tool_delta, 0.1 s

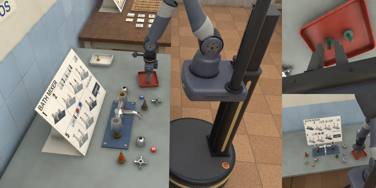R 62 875 1128, 0 100 0, 7 0 100, 22. Base. Camera 1732, 1 66 75, 100 -2 0

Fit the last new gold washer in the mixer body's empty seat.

R501500497500500500500 B500500500
